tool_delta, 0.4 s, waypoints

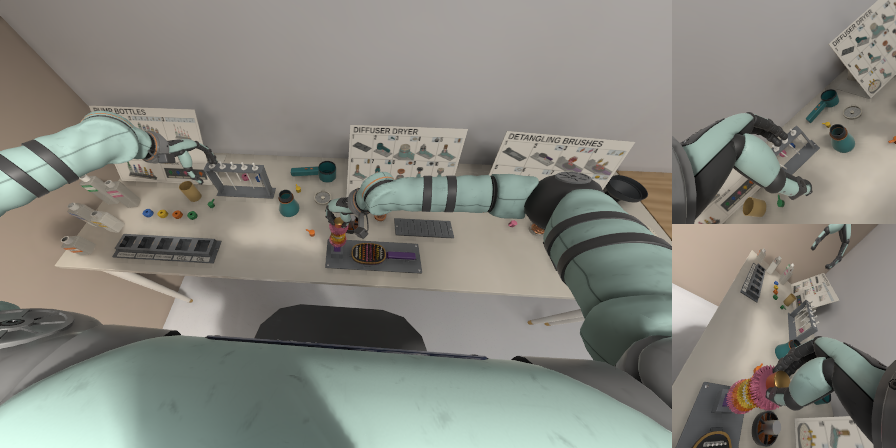R 7 545 336, 0 100 -1, -85 1 53, 17, tips 13 23 104, 20 52 105, 5 54 105. L -345 435 432, 19 98 -3, -17 1 -98, 61, tips 13 -3 105, 18 -76 105, 3 -76 105. Base. Camera 772, 0 85 52, 100 0 0

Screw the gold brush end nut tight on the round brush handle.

R499501500498499601485t502519494i498492497m499491496 L501500499500500500500t500500500i500500500m500500500 B500500500
